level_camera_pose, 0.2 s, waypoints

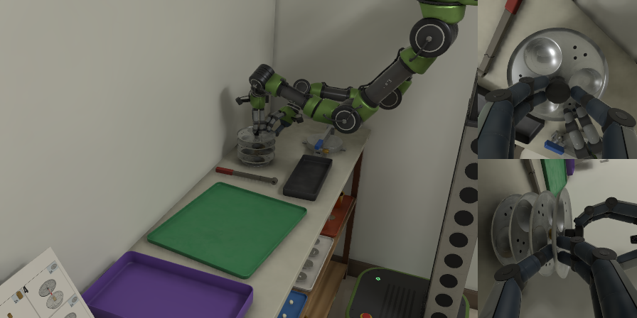R 132 849 1955, -69 26 -67, -19 -97 -18, 0, tips 0 -9 145, 12 6 146, -12 6 146. L 84 819 1909, 0 100 0, -15 0 99, 28, tips 0 25 146, 12 -19 147, -12 -20 147. Base. Camera 964, 1 45 89, 100 -2 0
R533712739431526433481403482000t500500500i500500500m500500500 L521705727500600500485500599028t500500500i500500500m500500500 B500500500

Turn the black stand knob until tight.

Rt500509496i500495498m500493497 L521705727500600500485500599000t500482494i500514495m500514495 B500501500
